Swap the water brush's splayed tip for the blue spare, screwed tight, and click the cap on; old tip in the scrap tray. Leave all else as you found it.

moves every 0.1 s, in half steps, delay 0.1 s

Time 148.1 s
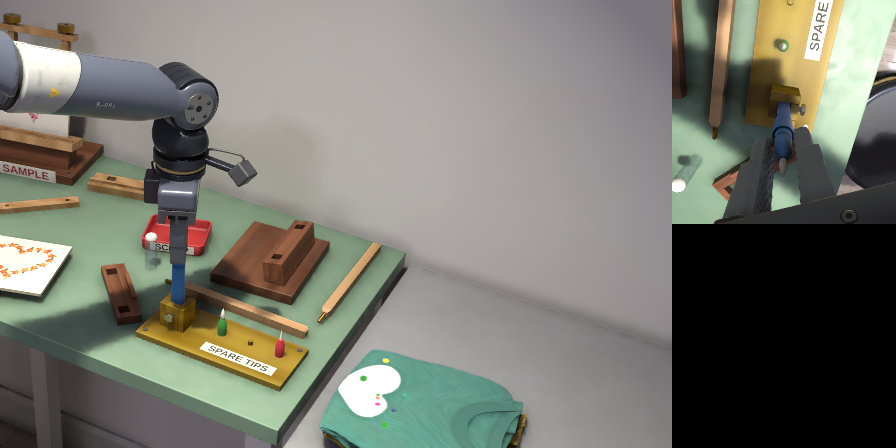C532 R464688518499600500505500400019e404595467

hold
hold
hold
hold
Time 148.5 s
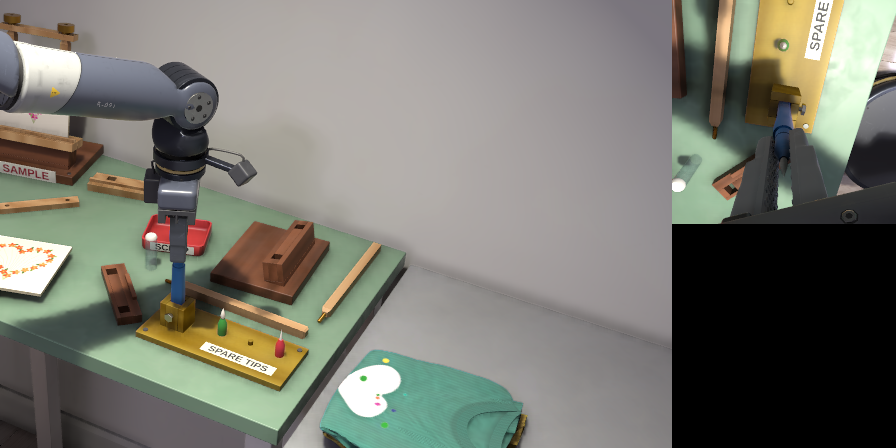C532 R464688518499600500505500400012e404595467

hold
R500498498502546498500
R500498498502594498500
R500498498500612500500
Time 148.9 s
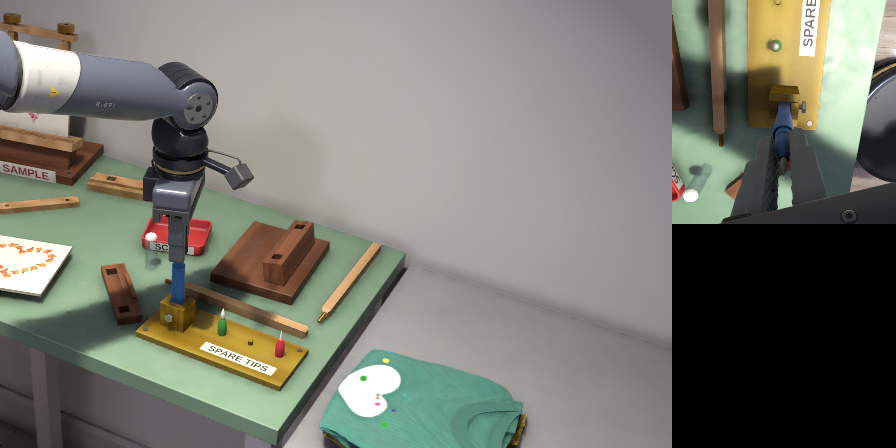C532 R464688518500600500472500404012e404595467

R498498498500612500500
R498498498500610500500
R498498498500612500500
R498498498500612500500
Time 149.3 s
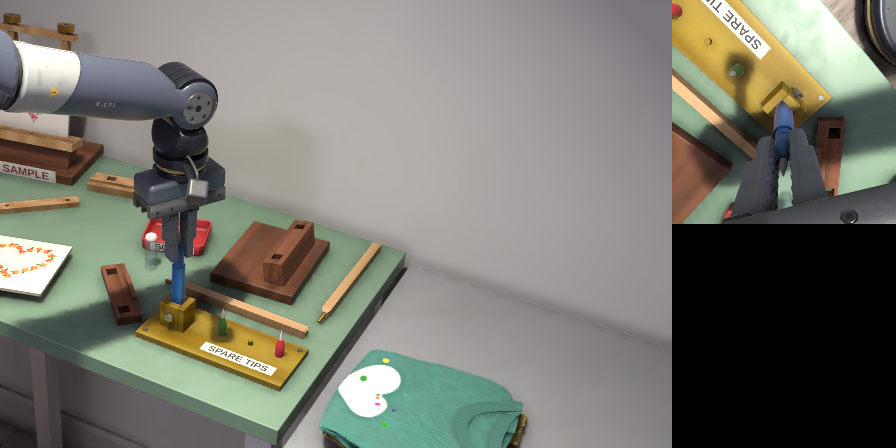C532 R464688518500600500410500457012e404595467

R498498498500610500500
R498498496500612500500
R498498496502612500500
R498498496500614500500
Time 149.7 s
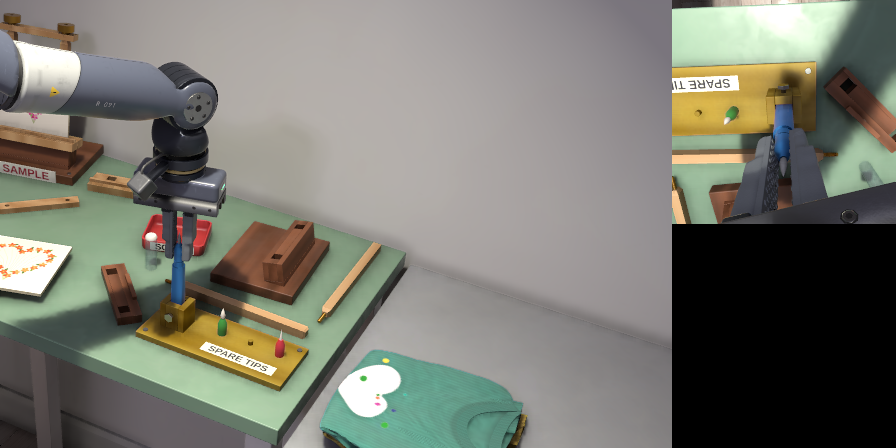C532 R464688518500600500407500537012e404595467

R498498496500614500500
R496498498500612500500
R496498498500612500500
R496498498500610500500
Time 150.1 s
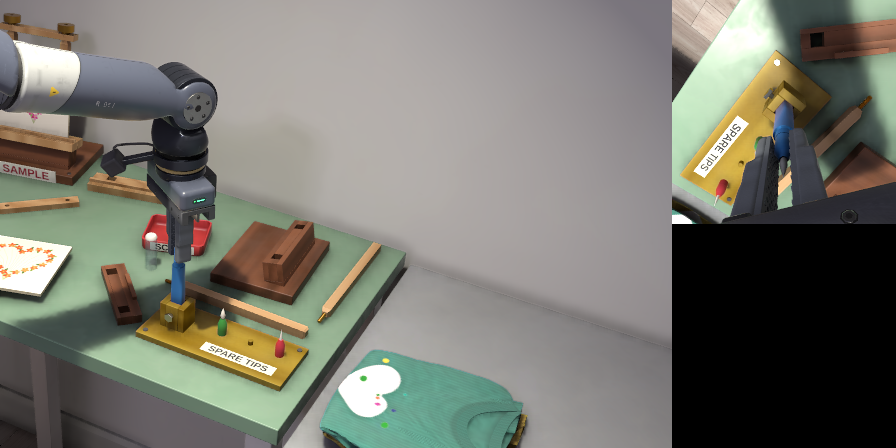C532 R465688518501600500466500594012e404595467

R496496498500612500500
R496496498502612500500
R496496498502612500500
R496496498500612500500
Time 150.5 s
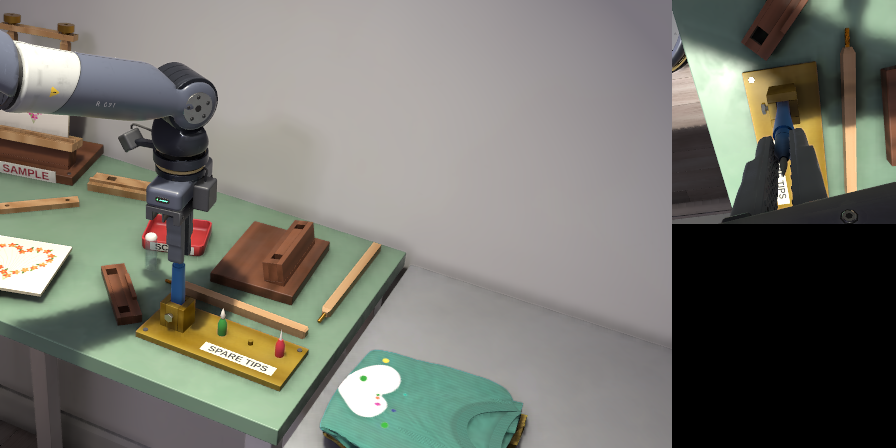C532 R465688518500600500547500588012e404595467

R496496498500612500500
R496496498502612500500
R496496498502612500500
R498496498500612500500
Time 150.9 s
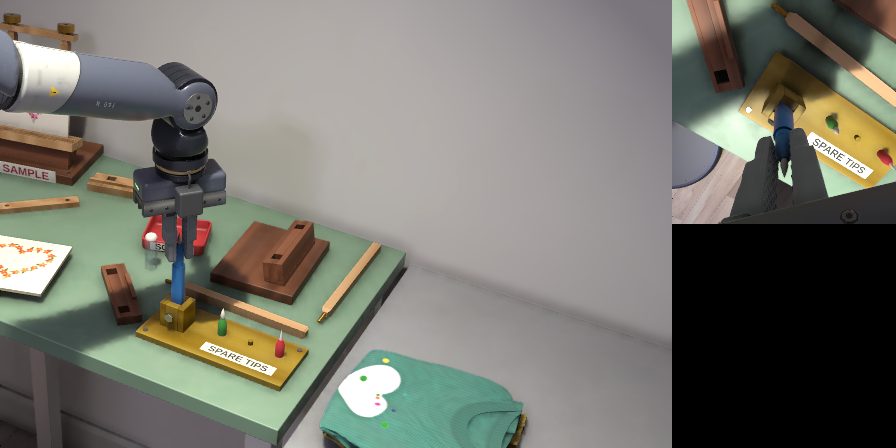C532 R464688518500600500597500526013e404595467

R498496498500614502500
R498498500500614500500
R498498500500608500500
R498498500500568500500
